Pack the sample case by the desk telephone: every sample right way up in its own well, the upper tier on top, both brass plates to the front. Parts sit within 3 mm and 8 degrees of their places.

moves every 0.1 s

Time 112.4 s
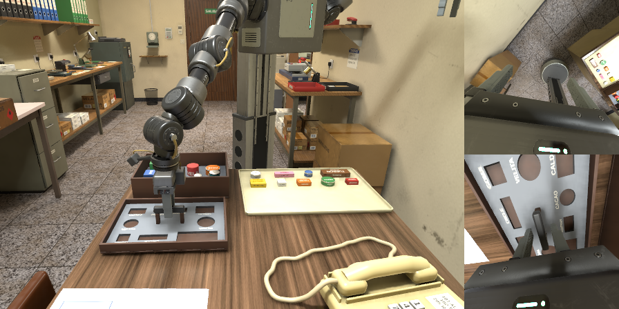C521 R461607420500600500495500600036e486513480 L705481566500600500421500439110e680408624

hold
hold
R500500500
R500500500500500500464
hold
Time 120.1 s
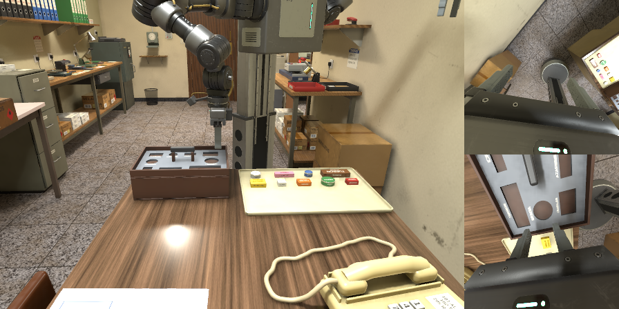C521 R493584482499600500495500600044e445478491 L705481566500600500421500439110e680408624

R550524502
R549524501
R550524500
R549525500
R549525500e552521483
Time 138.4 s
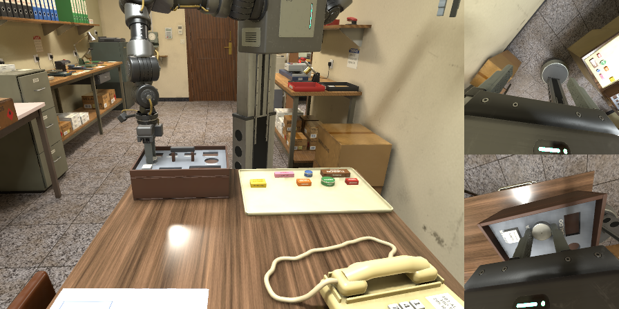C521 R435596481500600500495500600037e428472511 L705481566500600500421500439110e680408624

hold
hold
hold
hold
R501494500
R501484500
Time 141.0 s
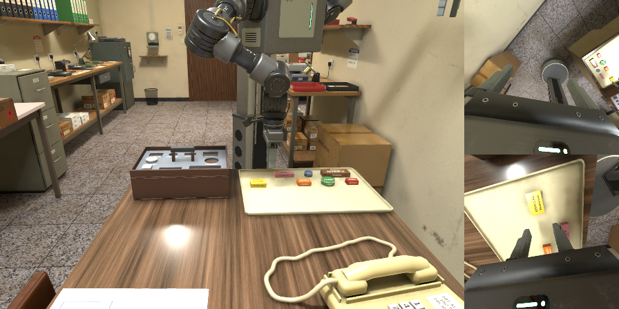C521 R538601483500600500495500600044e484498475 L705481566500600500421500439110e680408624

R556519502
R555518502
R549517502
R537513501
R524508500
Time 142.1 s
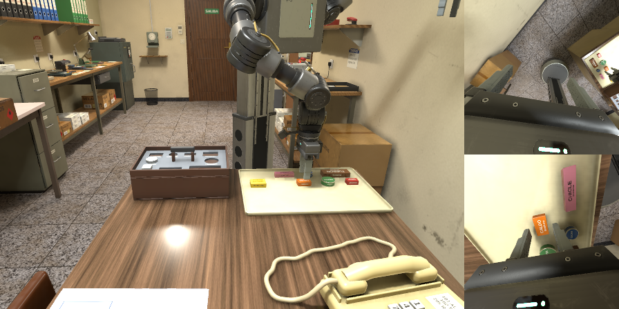C521 R564610483500600500494500600044e513508475 L705481566500600500421500439110e680408624

R500512500
R499514500
R499511499
R500508500
R500505500
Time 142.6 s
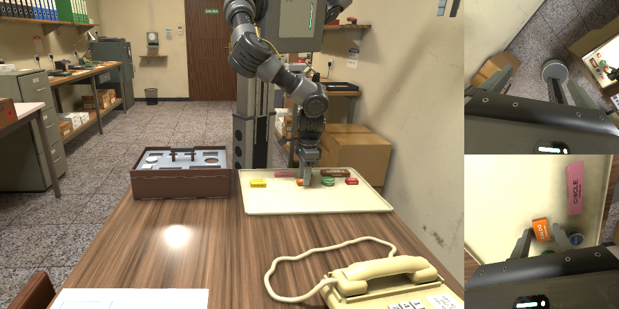C521 R564616483500600500494500600044e514511477 L705481566500600500421500439110e680408624

hold
hold
R500500501500500500475
hold
hold
R500500500
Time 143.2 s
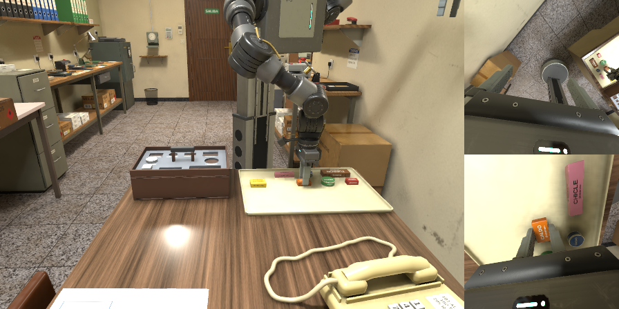C521 R564616483500600500494500600028e514512477 L705481566500600500421500439110e680408624

hold
hold
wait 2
R498489500
R494478500
R480469501e477478490
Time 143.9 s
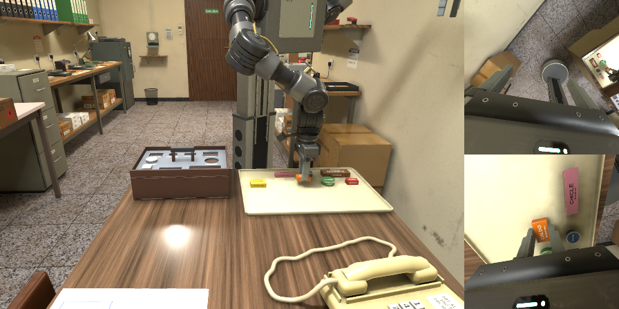C521 R563611483500600500494500600027e512509476 L705481566500600500421500439110e680408624

R465467503e464475490
R454469505
R449473506
R447475505
R447476505
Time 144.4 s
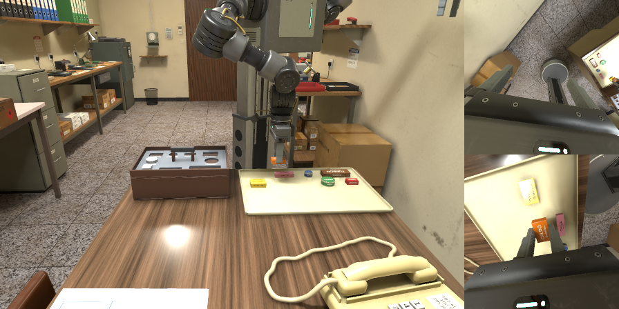C521 R538596486500600500494500600027e489498473 L705481566500600500421500439110e680408624

R447477505
R447477506
R446476505
R447477505
R446480505
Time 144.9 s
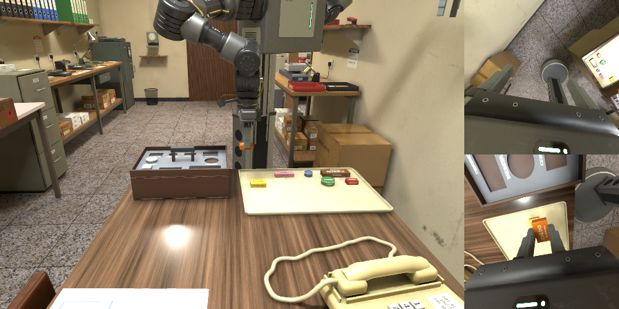C521 R514585488500600500494500600027e461486481 L705481566500600500421500439110e680408624

R445483506
R444487506
R443490506
R442494506
R441497506
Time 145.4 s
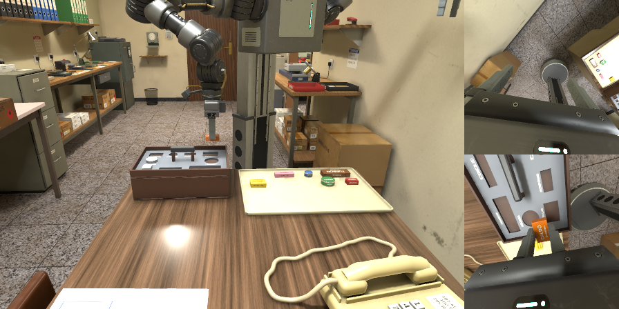C521 R482579492500600500494500600027e436475501 L705481566500600500421500439110e680408624

R441499505e466479544
R442499506e471482543
R442500506
R442500505
R443500505
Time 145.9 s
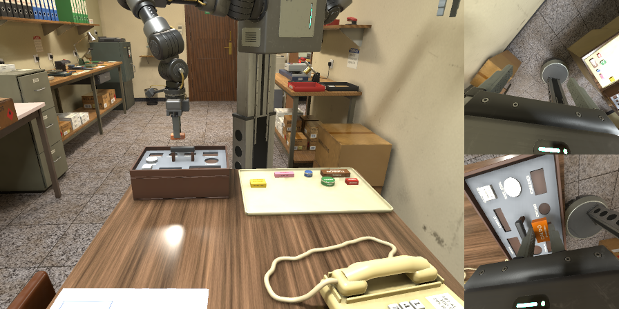C521 R452579495500600500494500600027e422465521 L705481566500600500421500439110e680408624

R446499505
R456499505500501500500
R469500503
R482500502e497499509
R491500501
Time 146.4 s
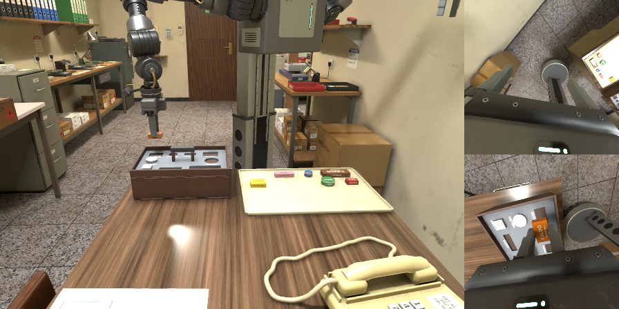C521 R435579497500600500495500600027e419460531 L705481566500600500421500439110e680408624

R496499500
hold
hold
hold
R501508500
R501518500
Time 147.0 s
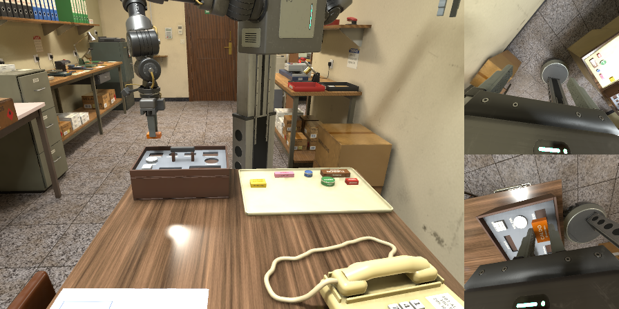C521 R434579497500600500495500600027e419460531 L705481566500600500421500439110e680408624

R500527500
R500530500
R500525500e509510478
R500517500e508506482
R500510501e505503489
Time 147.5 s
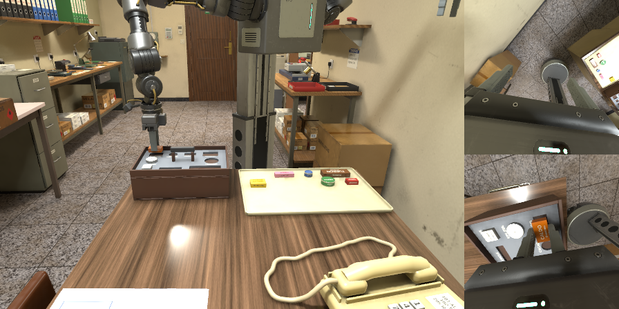C521 R435592496500600501495499600027e422466521 L705481566500600500421500439110e680408624

R500506500e504503492
Re502500496
hold
R500500500
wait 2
R500501501
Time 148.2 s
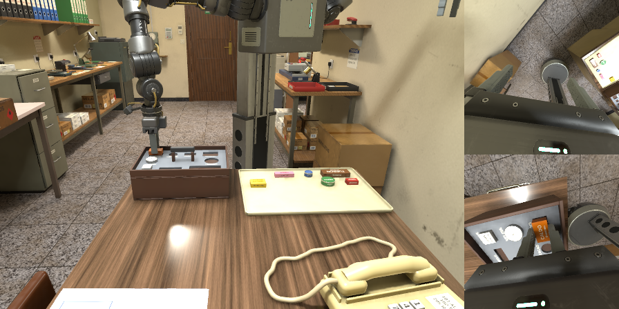C521 R435594496500600500495500600027e423467519 L705481566500600500421500439110e680408624

R500503501
R500505500
R500506500
hold
R500502500
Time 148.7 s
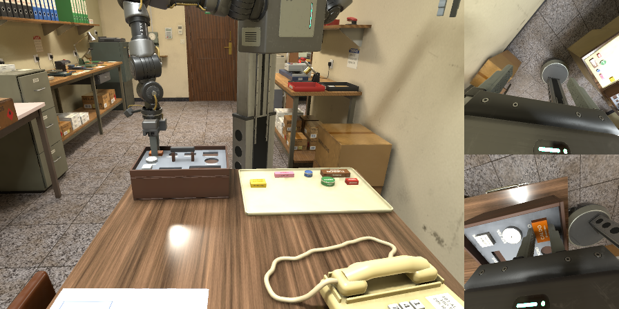C521 R435596496500600500495500600027e424468517 L705481566500600500421500439110e680408624

hold
hold
hold
R500500501500500500511
hold
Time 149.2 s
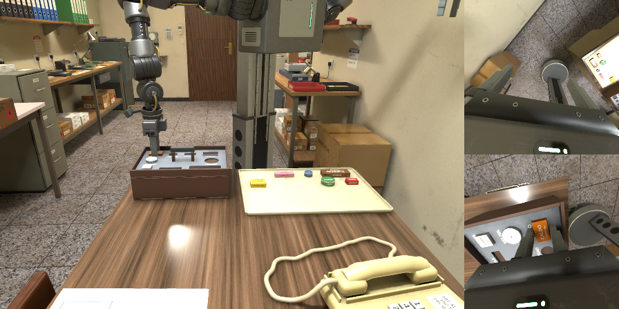C521 R435596497500600500495500600038e424468516 L705481566500600500421500439110e680408624

hold
hold
R501498500
R503489500
R508480500
R525479501
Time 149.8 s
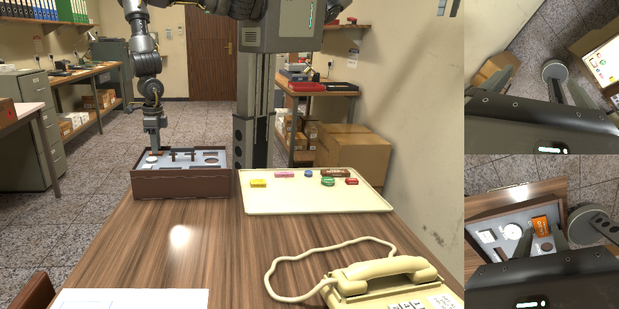C521 R436592496500600500495500600038e423466519 L705481566500600500421500439110e680408624

R544483502500500500508
R556490502
R560495501
R561499501
R559500501
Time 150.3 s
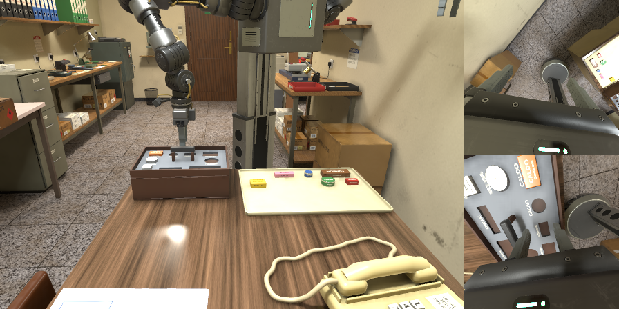C521 R462587497500600500495500600046e427468513 L705481566500600500421500439110e680408624

R560501502
R560501503
R561502503
R560503502
R559506501
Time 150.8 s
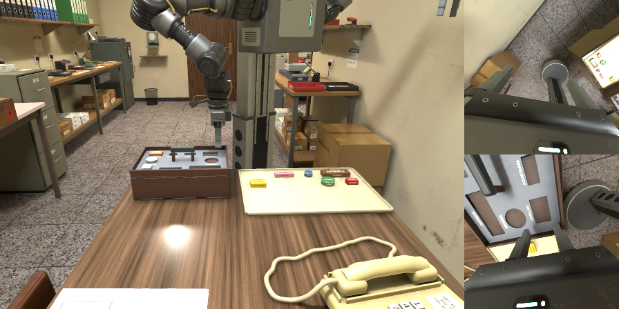C521 R493588498500600500495500600046e443481494 L705481566500600500421500439110e680408624

R559509501
R558513502e561526465
R557515502e563524470
R557516502
R557517503
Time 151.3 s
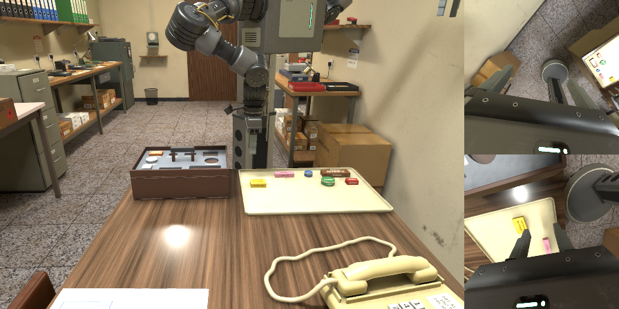C521 R523594499500600500495500600046e473494477 L705481566500600500421500439110e680408624

R557518503
R556518502
R556517502
R557517502
R556517502
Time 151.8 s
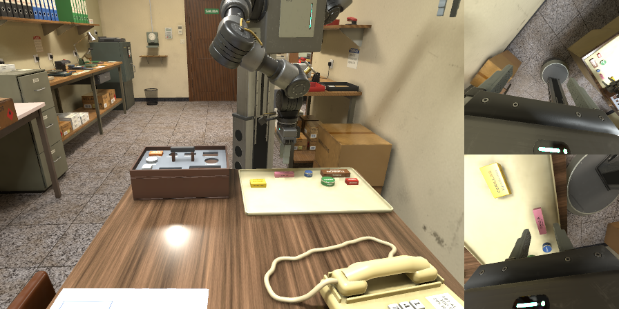C521 R552604500500600500495500600046e504506474 L705481566500600500421500439110e680408624

R553517502
R543513501
R530509501
R517505501
R509503501
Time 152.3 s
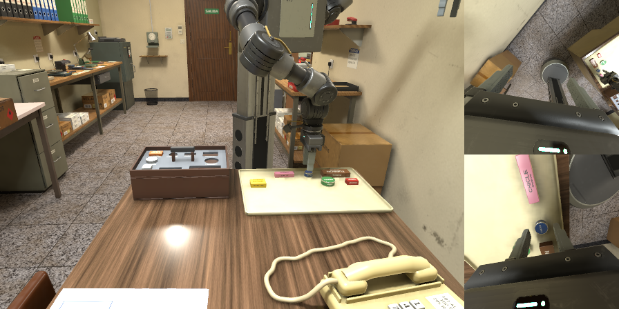C521 R571610500500600500495500600046e523511478 L705481566500600500421500439110e680408624

hold
R501500500
hold
hold
R500506500
R499512500
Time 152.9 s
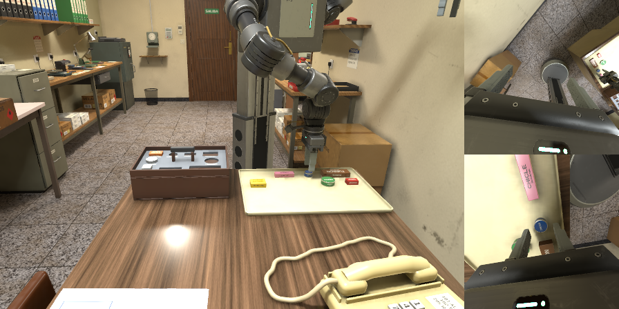C521 R572611500500600500495500600046e523512478 L705481566500600500421500439110e680408624

R499514500
R500511499
R500508500
R500505500
R500502500
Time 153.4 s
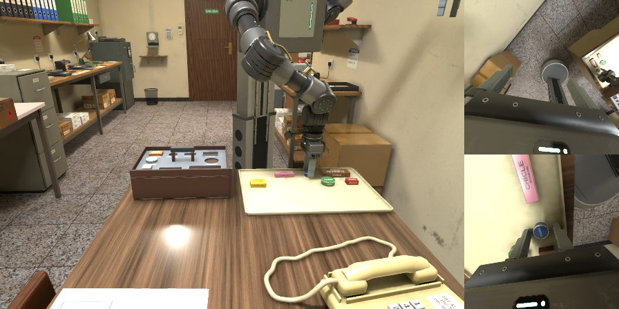C521 R572616500500600500495500600046e524515480 L705481566500600500421500439110e680408624

hold
hold
R500500500500499500475
hold
hold
hold
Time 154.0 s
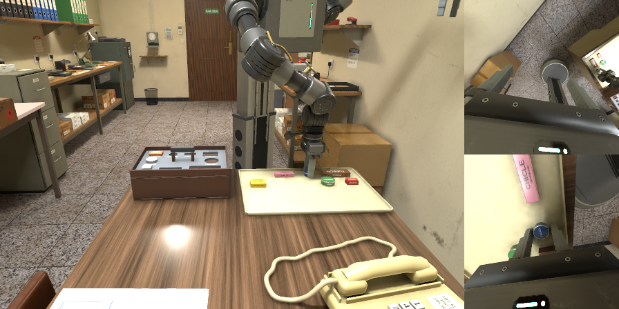C521 R572616500500600500494500600030e524515480 L705481566500600500421500439110e680408624

hold
hold
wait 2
R498489500
R493478500
R478470499
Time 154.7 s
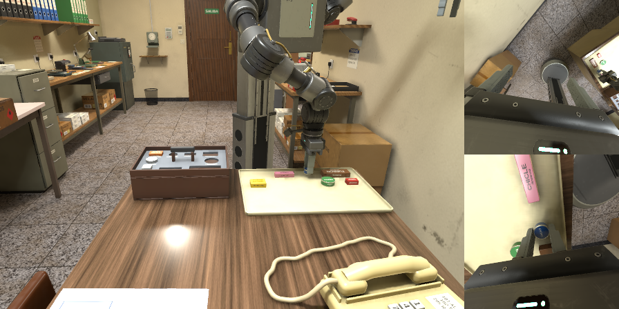C521 R572613500500600500494500600029e522512478 L705481566500600500421500439110e680408624

R462470499e466477485
R450472498
R445476499
R443479499
R443480499
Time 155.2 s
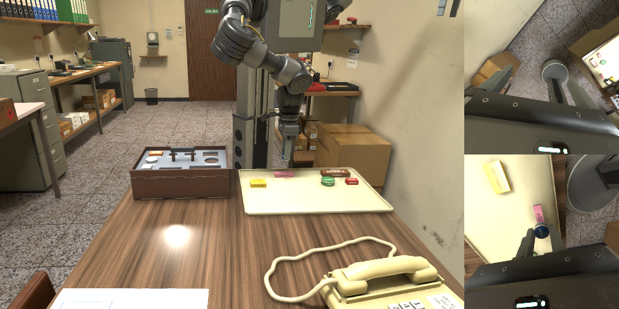C521 R547598499501600500494500600029e499502473 L705481566500600500421500439110e680408624

R444481499
R444481499
R443481498
R443481499
R444481499
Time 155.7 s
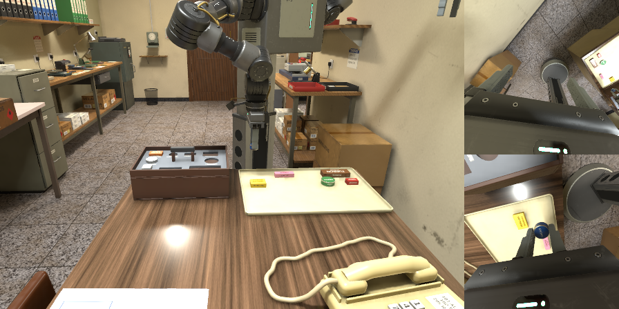C521 R518589499500600500494500600029e467491479 L705481566500600500421500439110e680408624

R444481499
R443482499
R444485499
R443488498500501500500
R442491498
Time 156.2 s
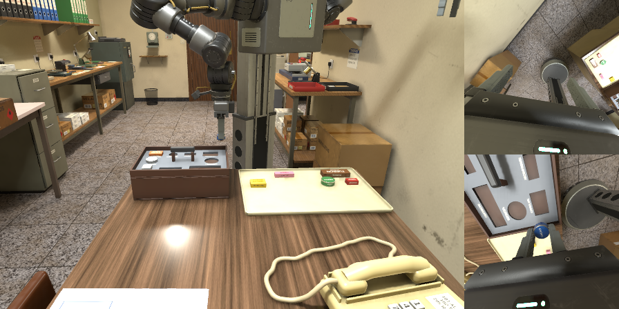C521 R489580498500600500494500600029e438477498 L705481566500600500421500439110e680408624

R441494498
R441497498e467477546
R441498498e472480546
R444499499
R454500500
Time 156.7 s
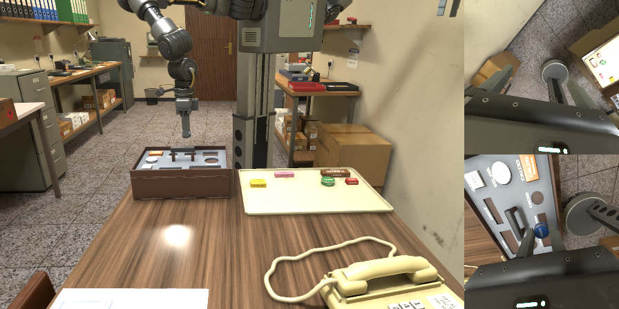C521 R460578497500600500495500600029e422465521 L705481566500600500421500439110e680408624

R467500500
R482500499
R491500499
R496500499
hold
